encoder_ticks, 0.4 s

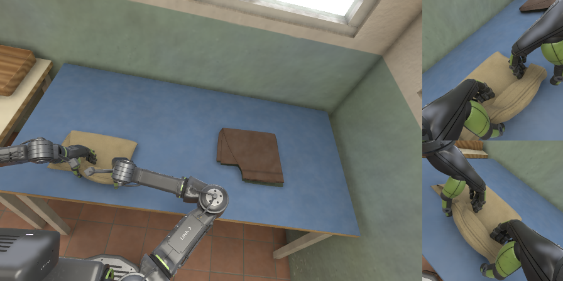R joints 95 38 -93 120 -113 69 -105, 434 -47 35, -15 13 -98, 96 26 -12, 60, tips 15 9 124, 21 84 125, 4 85 125, -13 84 122, -28 86 109. L joints 85 43 -82 115 69 -70 58, 459 75 33, -16 -12 -98, -93 34 11, 60, tips 15 -9 124, 21 -84 126, 4 -85 125, -12 -85 122, -28 -87 109. Torso joints 269. Base. Camera 4 -277 983, 58 -11 -81, 6 -98 18
3124,2485,987,3409,761,2832,852,60,15,9,124,21,84,125,4,85,125,-13,84,122,-28,86,109,3014,2534,1111,3354,2830,1253,2707,60,15,-9,124,21,-84,126,4,-85,125,-12,-85,122,-28,-87,109,269,0,0,2048

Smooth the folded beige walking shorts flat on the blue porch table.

3137,2489,995,3432,822,2853,862,60,15,9,124,21,85,126,3,85,125,-13,85,121,-28,87,109,3039,2548,1099,3398,2885,1235,2741,60,15,-9,125,21,-84,125,4,-84,125,-12,-84,122,-27,-87,110,266,0,0,2048
